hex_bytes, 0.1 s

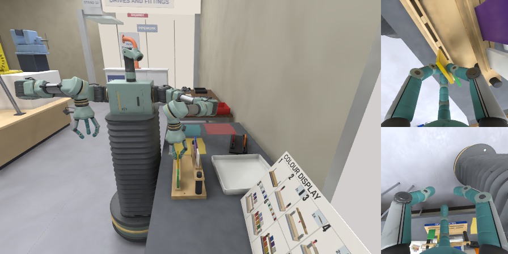R -514 387 862, 1 100 0, 56 0 83, 44, tips 0 -30 146, 26 15 147, -26 15 146. L -60 473 800, 6 100 2, 100 -6 6, 5, tips 0 13 147, 8 -6 144, -7 -6 145. Base. Camera 617, 1 37 93, 100 -1 0

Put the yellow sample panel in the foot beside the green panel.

800800800800800800B098008008008008008008008008007FC7FA84E800800800FFF800800800800800800800800800800800800
